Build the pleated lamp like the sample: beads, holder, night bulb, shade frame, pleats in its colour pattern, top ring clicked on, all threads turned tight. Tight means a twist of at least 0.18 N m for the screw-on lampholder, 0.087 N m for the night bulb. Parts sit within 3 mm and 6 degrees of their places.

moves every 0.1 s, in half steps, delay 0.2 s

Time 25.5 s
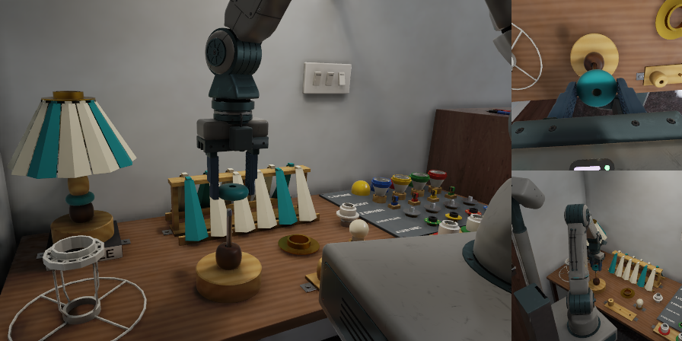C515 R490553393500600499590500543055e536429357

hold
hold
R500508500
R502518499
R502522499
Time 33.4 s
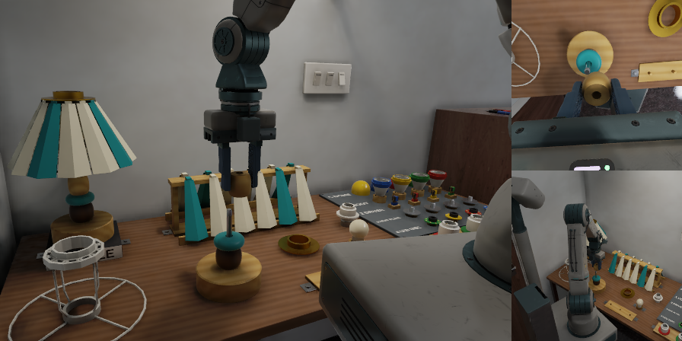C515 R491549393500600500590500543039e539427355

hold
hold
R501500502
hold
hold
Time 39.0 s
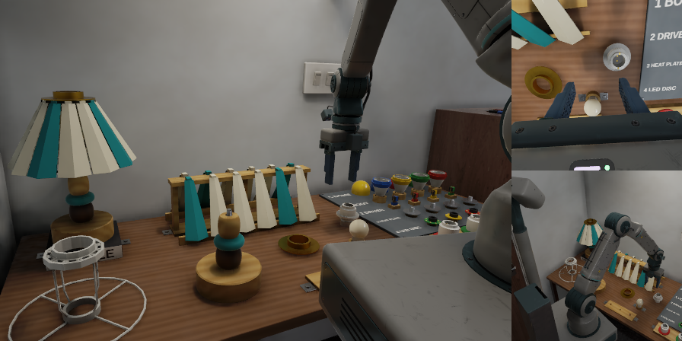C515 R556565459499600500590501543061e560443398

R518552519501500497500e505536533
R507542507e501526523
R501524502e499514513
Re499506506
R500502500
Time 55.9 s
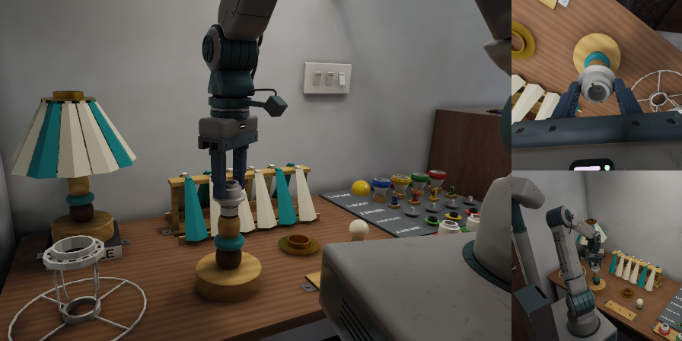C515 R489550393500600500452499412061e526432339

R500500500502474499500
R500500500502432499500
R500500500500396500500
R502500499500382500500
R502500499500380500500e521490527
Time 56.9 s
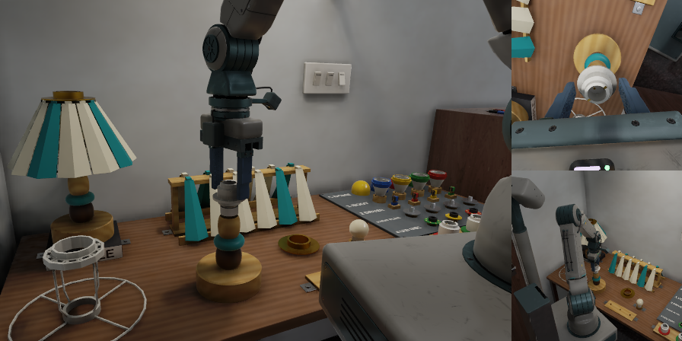C515 R489550393500600500581500441061e534429350

R500500500500380500500
R500500500500380500500
R500500500500380500500
R500500500500382500500
R500500500500382500500
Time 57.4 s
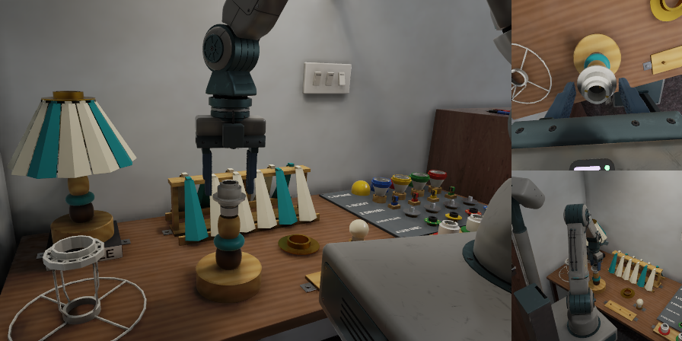C515 R489550393499600500591501541061e538428357

R502500499502380499500
R502500499502380499500
R500500500500380500500e513502520
R500500500500380500500
R500500500500380500500
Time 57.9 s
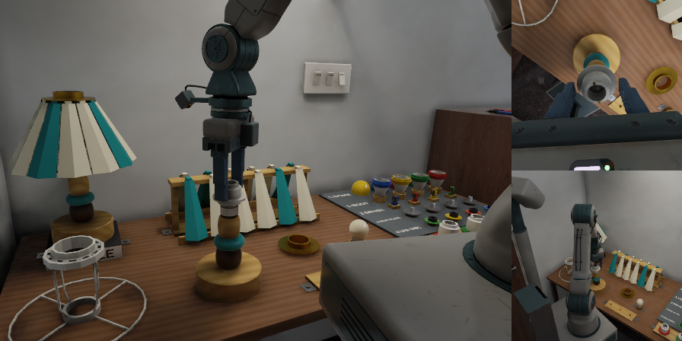C515 R489550393500600500511500599061e543428363

R502500499500380500500
R500500500500382500500
R500500500502382499500
R500500500502380499500
R500500500500380500500
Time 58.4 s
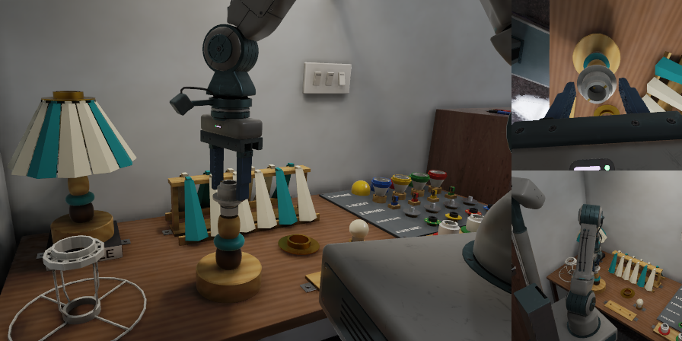C515 R489550393500600500414500552061e547429370

R500500500500380500500
R500500500500380500500
R502500499500380500500
R500500500500406500500e513506523
R500500500500450500500
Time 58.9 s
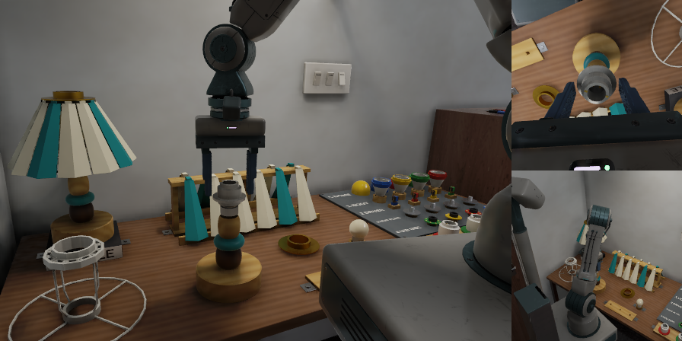C515 R489550393500600500412500453061e552431378

hold
hold
R501500502500500500478
hold
hold
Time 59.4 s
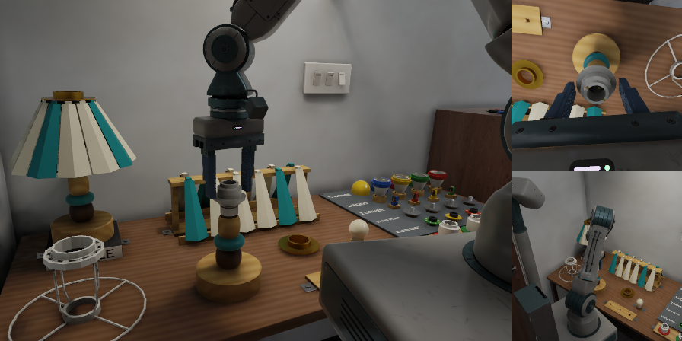C515 R489550393500600500419500441041e552431379

hold
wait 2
R500500500500548500500
R500500500500594500500
R500500500500618500500
R500500500500620500500
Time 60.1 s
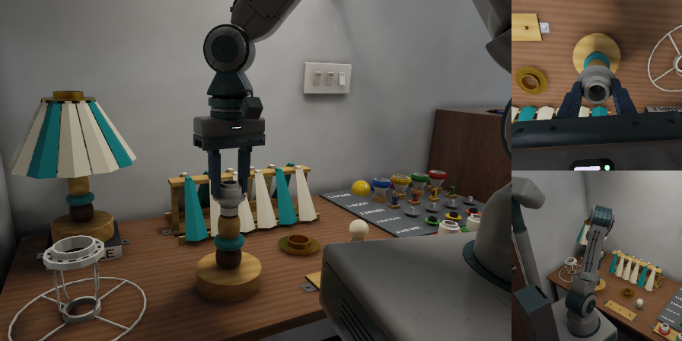C515 R489550393500600500405500468040e551431377

R500500500500620500500
R500500500500620500500
R500500500500620500500
R500498500500620500500
R500498500501620502500
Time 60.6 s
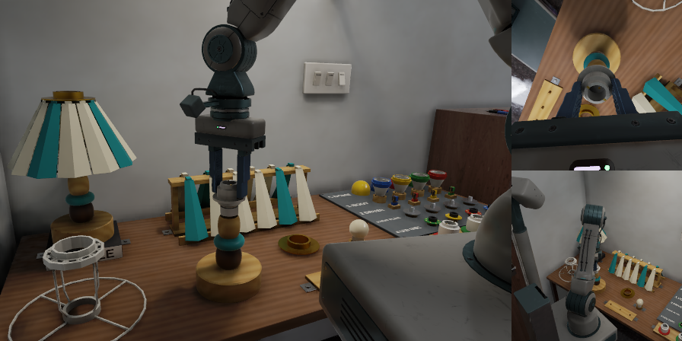C515 R489550393500600500425500566040e546429370

R500498500501620502500
R500498500500620500500
R500498500500620500500
R500498500500620500500
R500498500500620500500
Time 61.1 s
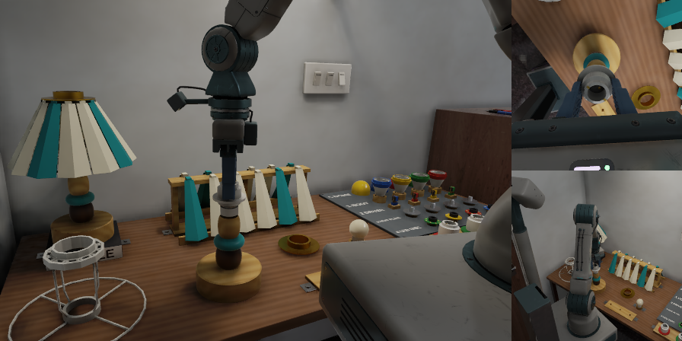C515 R489551393500600500529500596040e542428363

R500498500500620500500e482500469
R500498500501620502500
R501498502501620502500
R501498502501618502500
R501498502500618500500
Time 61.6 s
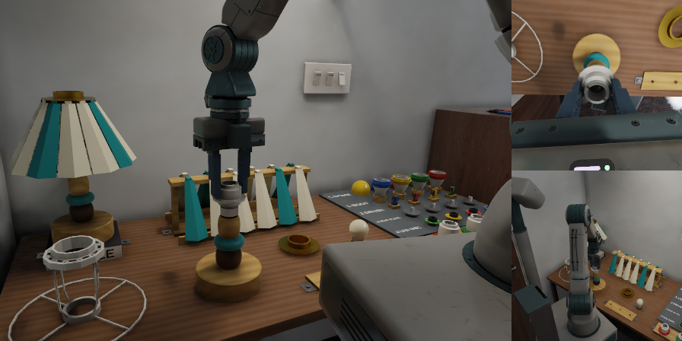C515 R489551393500600500597500523040e538428356

R501498502498620501500
R501498502501620502500
R501498502501620502500
R501498502500620500500
R501498502500620500500e477508465
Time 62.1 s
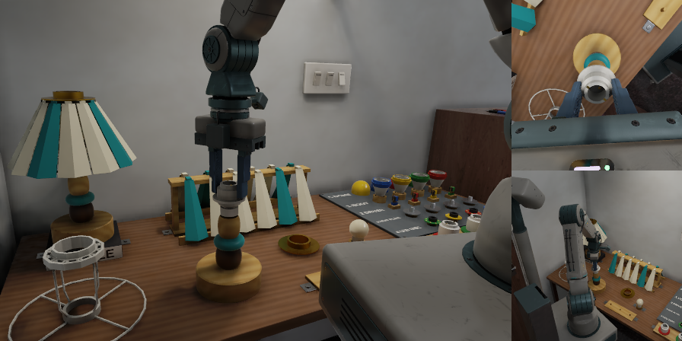C515 R489551393500600500577500436040e533429349

R501498502501620502500
R501498502501620502500
R501498502501620502500
R501498502500612500500
R501498502500574500500
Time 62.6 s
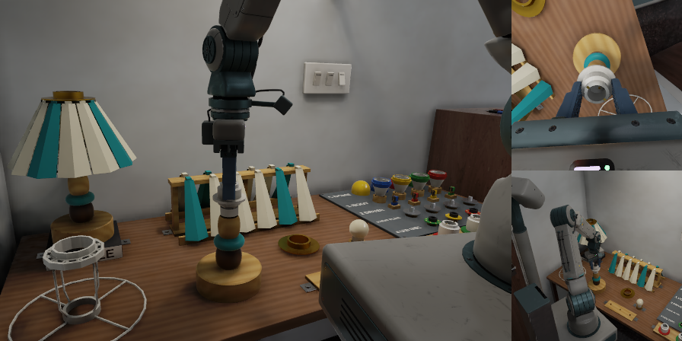C515 R489551393499600500483499401040e528432341

hold
hold
R501498502502500499500
hold
hold
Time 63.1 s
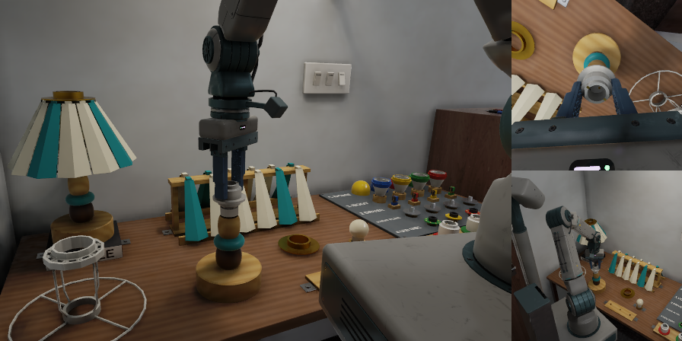C515 R489551393500600499452499412040e525433339

hold
R501498502500498500521
hold
hold
hold
R502500499500476500500
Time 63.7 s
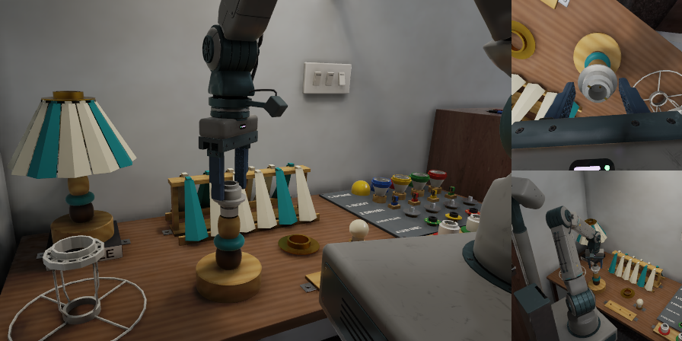C515 R489551393500600500452499412061e526433339

R502500499500432500500
R500500500500396500500
R500500500500382500500
R500500500500380500500
R500500500500380500500
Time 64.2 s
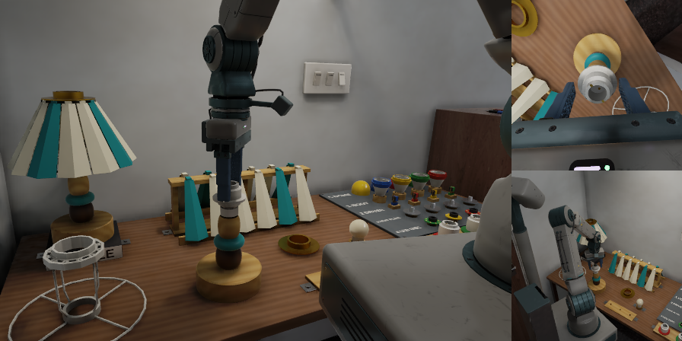C515 R489551393500600500511500401061e529431344

R500500500500380500500
R500500500500380500500
R500498500500380500500
R500500500500380500500e514496522
R500500500500380500500
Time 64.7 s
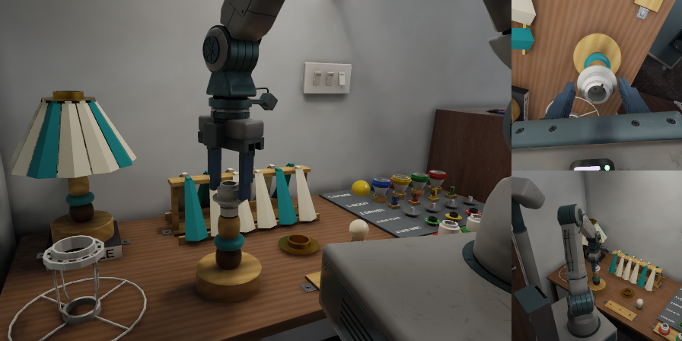C515 R489551393499600500587500450061e535429352

R499500498500380500500
R500500500502380499500
R500500500502382499500
R502500499500382500500
R500500500499380498500
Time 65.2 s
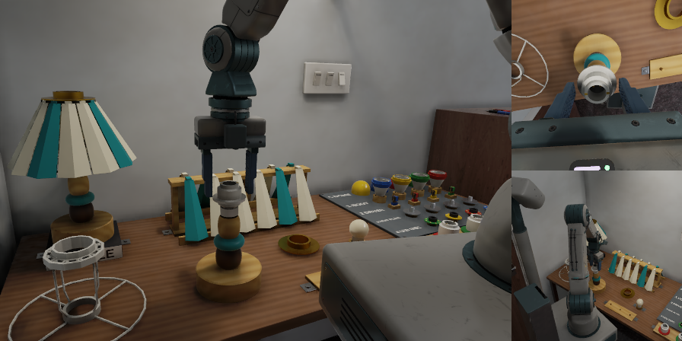C515 R489551393500600500581500559061e539428358

R501500502500380500500
R500500500500380500500
R502500499500380500500
R502500499500380500500
R500500500500380500500
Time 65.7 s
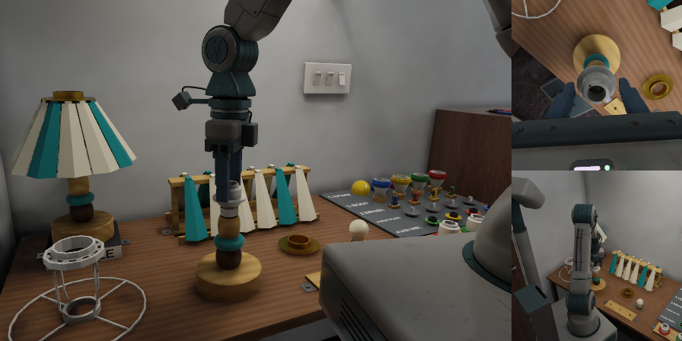C515 R489551393500600500501500600061e543428365

R500500500500380500500
R500500500502382499500e512504521
R500500500500382500500
R499500498500380500500
R500500500500380500500
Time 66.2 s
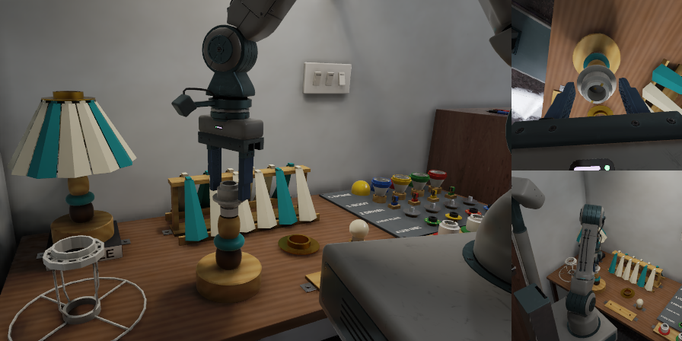C515 R489551393500600500414500552061e547429371

R500500500500380500500
R502500499500380500500
R500500500500406500500
R500500500500450500500
hold
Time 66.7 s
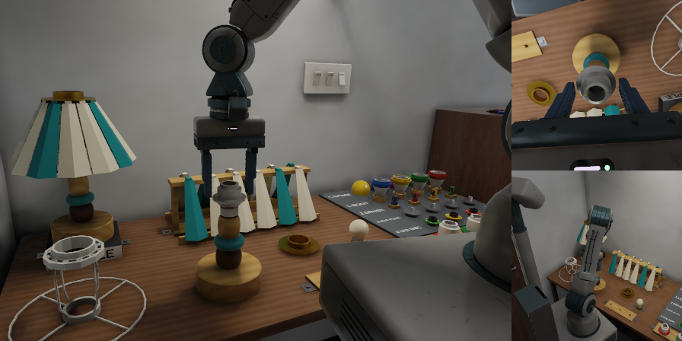C515 R489551393500600500412500452061e552432379

hold
R502500499500500500478
hold
R500500500
R498500501500502500497
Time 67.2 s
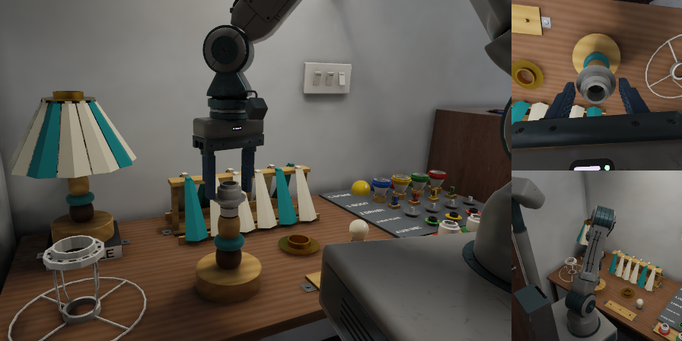C515 R489551393500600500419500441044e552432380

hold
hold
R500500500501546502500
R500500500501592502500
R500500500500618500500
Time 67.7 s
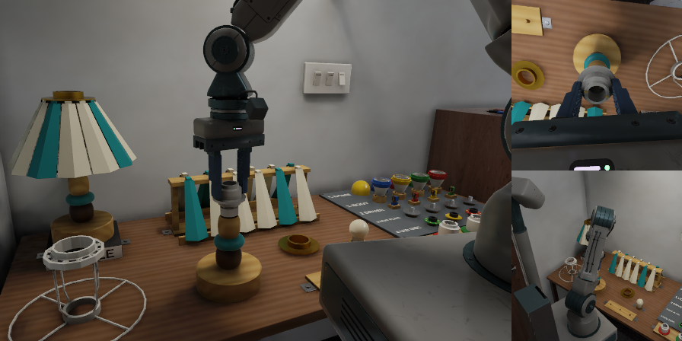C515 R490551393500600500414500450041e552431379

R500500500498620501500
R500500500500620500500e477490462
R501498502500620500500
R501498502500620500500
R501498502500620500500
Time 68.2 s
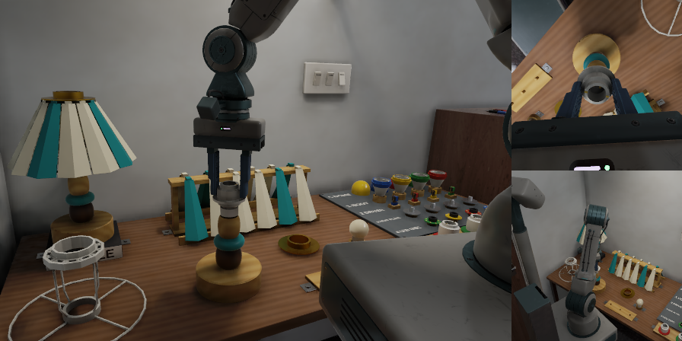C515 R489551393500600500413500548040e547429371

R501498502500620500500
R501498502500620500500
R501498502500620500500
R503498501500620500500
R503498501500620500500
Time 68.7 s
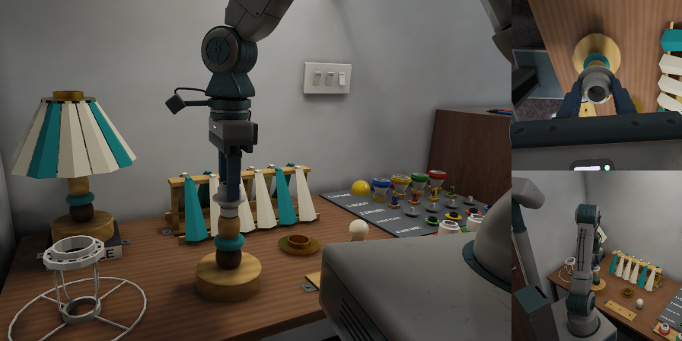C515 R489551393500600500487500599040e543428364

R503498501500620500500
R502498499500620500500
R502498499500620500500
R502498499500620500500
R502498499500620500500
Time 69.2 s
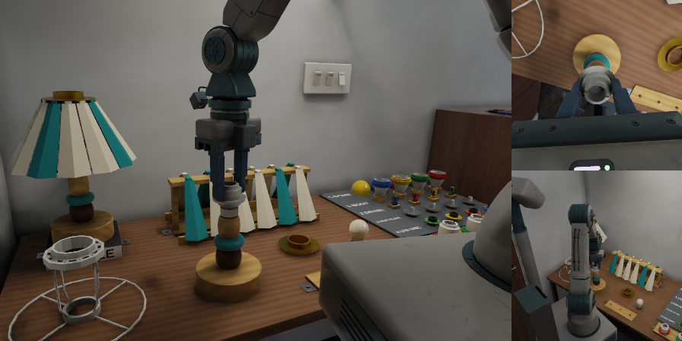C515 R489551393500600500579500561040e539428358

R502498499500620500500
R500498500500620500500e478504467
R500498500500620500500
R500498500500618500500
R501498502500618500500
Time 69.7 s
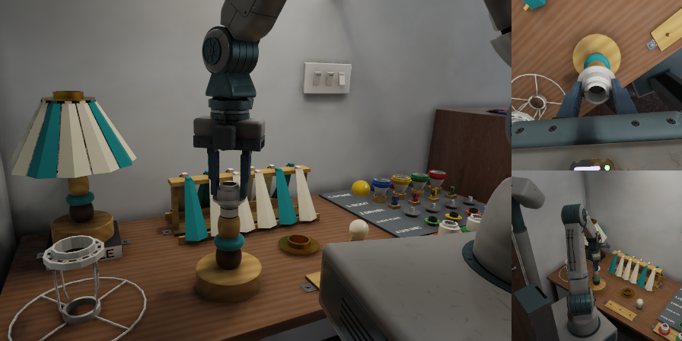C515 R489551393500600500592500462040e533429351

R501498502501620502500
R501498502501620502500
R501498502500620500500
R501498502500620500500
R501498502502612499500
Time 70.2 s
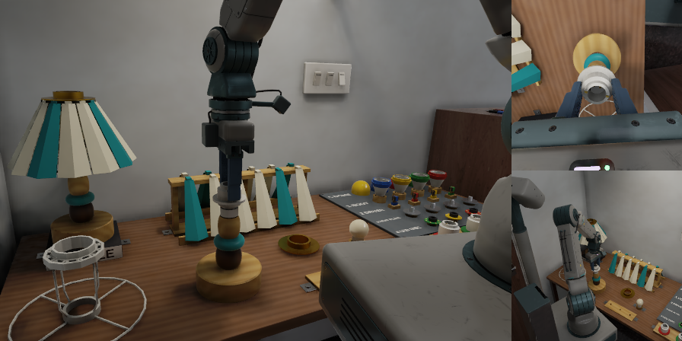C515 R489551393500600499514500401040e528431343

R501498502503574501500
hold
hold
R499498503500500500500
hold
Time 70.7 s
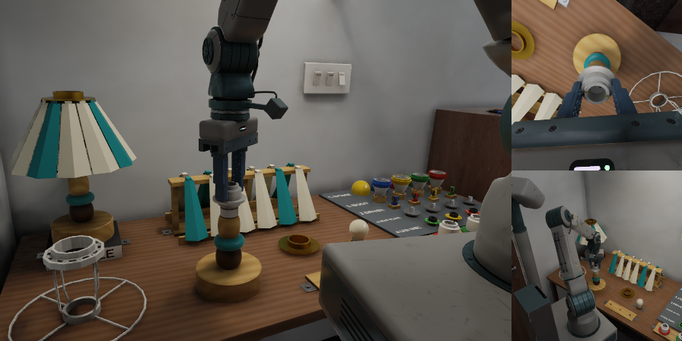C515 R489551393500600500452500412040e525433339

hold
R500500500
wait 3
R501500502500500500521
hold
hold
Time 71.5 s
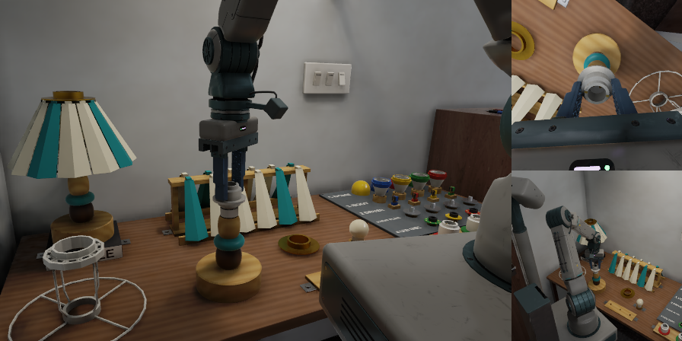C515 R489551393500600500452499412049e525433339

hold
R500500500500482500500
R500498500502440499500
R500498500502400499500
R500498500500382500500
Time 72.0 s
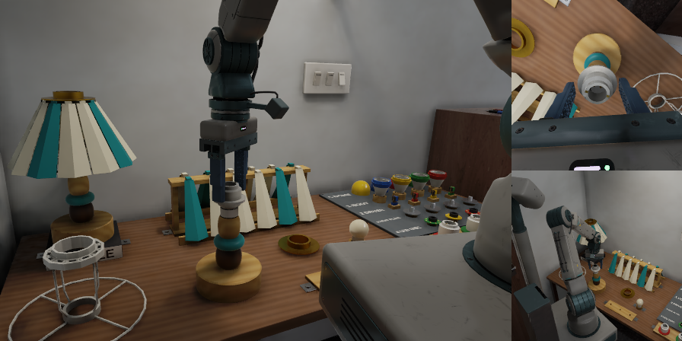C515 R489551393500600500476500403061e526432340

R500500500499380498500
R500500500499380498500
R500498500500380500500
R500498500500380500500
R500500500500380500500
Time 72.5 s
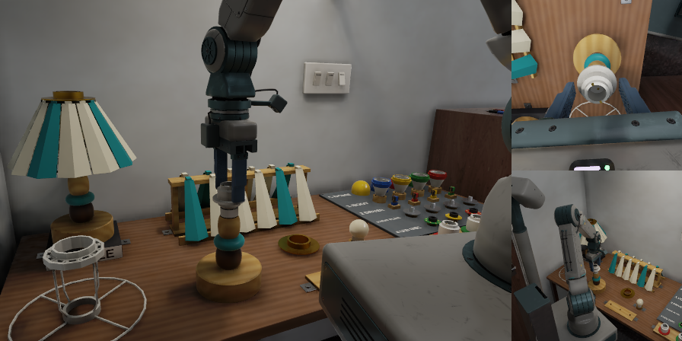C515 R489551393500600500572500430061e532430349

R500500500499380498500
R502500499499380498500
R502500499500380500500
R502500499500380500500
R500500500500382500500e513500523
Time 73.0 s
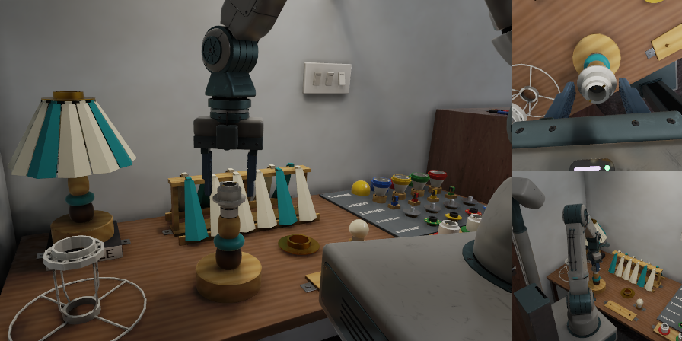C515 R489551393500600500596500527061e537428356

R498500501499382498500
R500500500499380498500
R500500500500380500500
R500500500500380500500
R500500500500380500500
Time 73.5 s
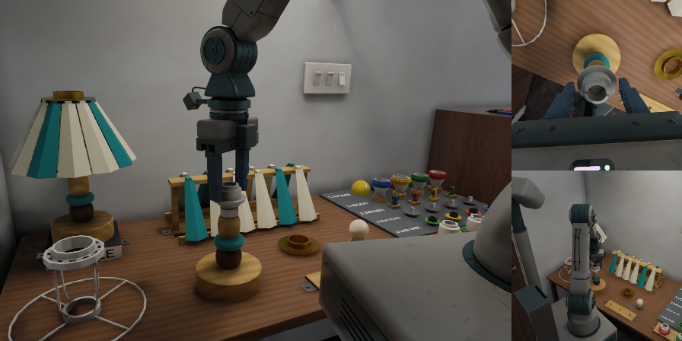C515 R489551393500600500525500597061e541428362

R500500500500380500500
R502500499500380500500
R502500499500380500500
R500500500500380500500
R500500500500380500500e514506524
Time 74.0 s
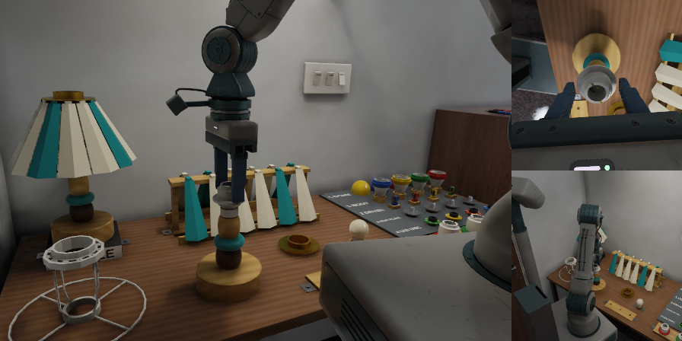C515 R489551393500600500429500570061e546429369

R500500500500380500500
R500500500500380500500
R501500502500398500500
R501500502500442500500
R499500498500480500500
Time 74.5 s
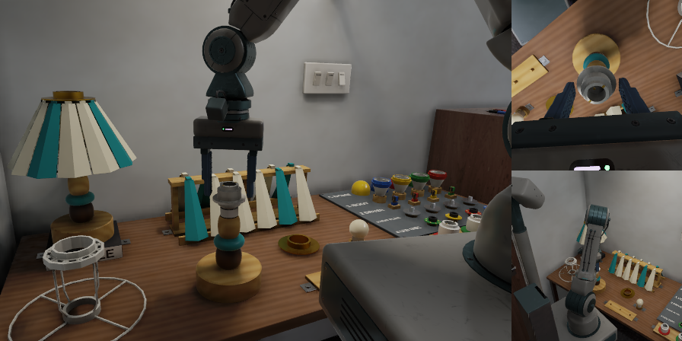C515 R489551393500600500401500488061e550431376

R499500498
R500500500500500500478
hold
hold
hold
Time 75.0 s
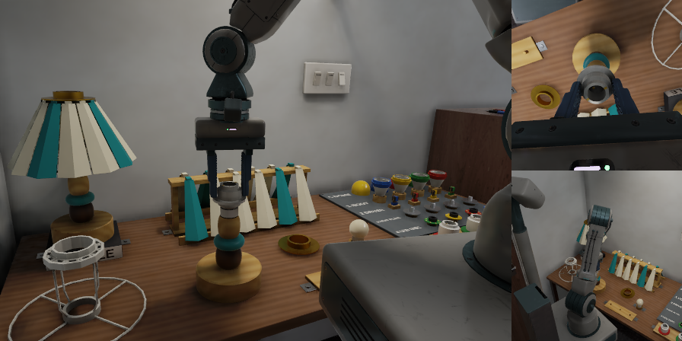C515 R489551393500600500402500479041e550431377

hold
R500500500500500500497
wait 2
R500500500500542500500
R500500500500584500500
R500500500500608500500
R500500500500610500500
R500500500500610500500
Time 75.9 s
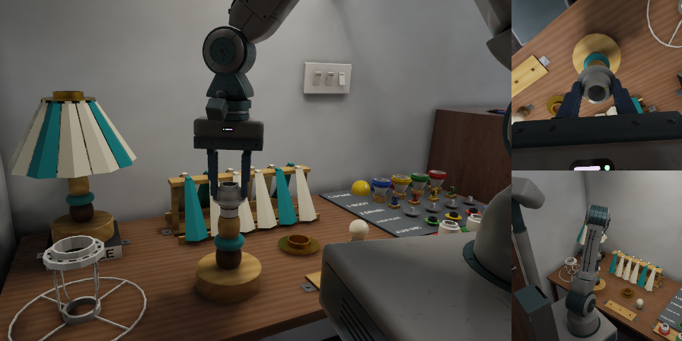C515 R489551393500600500403500524041e548430374

R500500500500610500500
R500500500500610500500
R500500500500608500500
R500498500500608500500
R500498500500608500500
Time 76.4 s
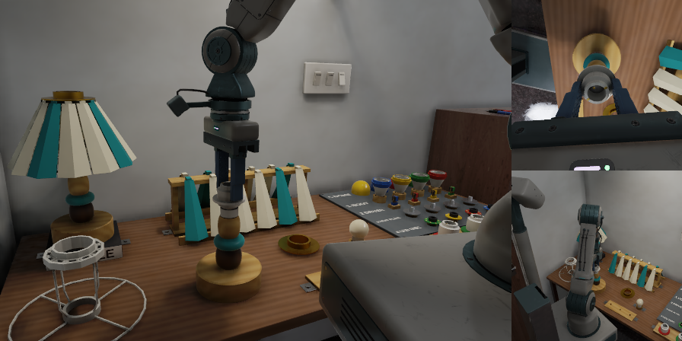C515 R489551393500600500463500593041e544429367

R500498500500610500500
R500498500500610500500
R500498500500610500500
R500498500500608500500
R500498500500608500500
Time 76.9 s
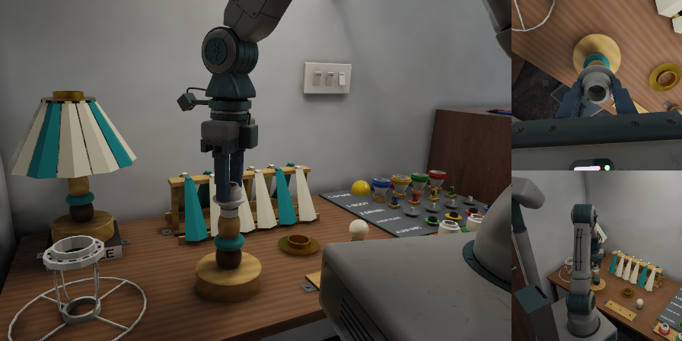C515 R489551393500600500555500584041e541428361

R500498500500608500500e480500470
R501498502500610500500
R501498502500606500500
R501498502500584500500
R500498500500560500500
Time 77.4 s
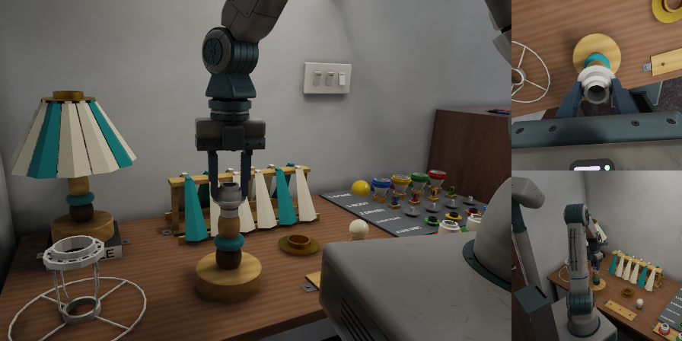C515 R489551393500600499600500505041e536429355

R500498500500548500500
R500498500500546500500
R501498502500544500500
R501498502502542499500
R501498502502528499500
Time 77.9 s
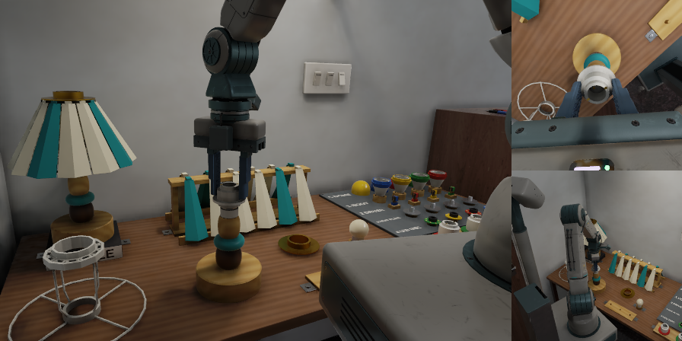C515 R489551393500600499592500460041e534429352

hold
R499498498
hold
hold
R499498498500542500500
R499498498501586502500
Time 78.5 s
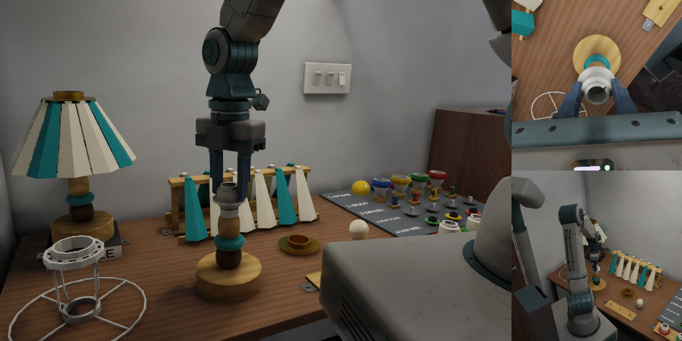C515 R489551393500600500586500448041e533429351

R500498500501610502500
R500498500501606502500
R500500500500466500500
R500500500500424500500
hold
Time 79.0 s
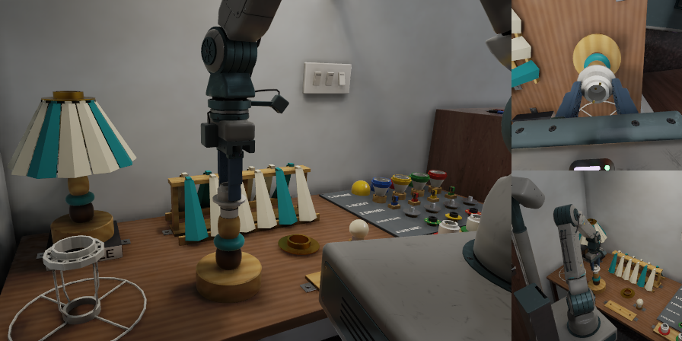C515 R489551393501600500547500412041e531430347

hold
hold
R500502500500514500500
R500504500500530500500
R500504500500540500500
